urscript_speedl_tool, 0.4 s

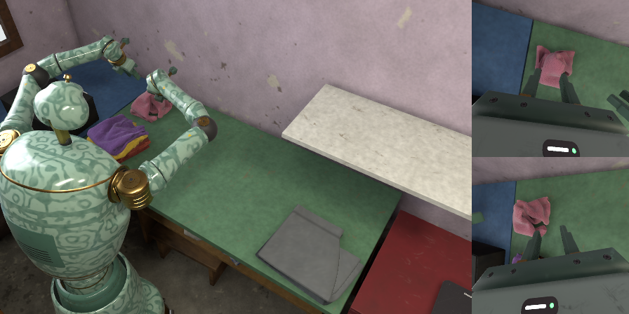R -302 1119 1425, -6 82 57, 94 24 -24, 38. L -447 1089 1542, 25 90 37, 83 -1 -56, 38. Base. Camera 1296, 0 72 69, 100 0 0

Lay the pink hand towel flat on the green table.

speedl(in_tool([-0.006, 0.019, -0.008, 0.03, 0.02, -0.01]), a=5) # right
rq_move(160) # right
speedl(in_tool([-0.008, 0.021, 0.010, 0.00, -0.06, 0.01]), a=5) # left
rq_move(160) # left
set_base([0.000, -0.001, 0.000])
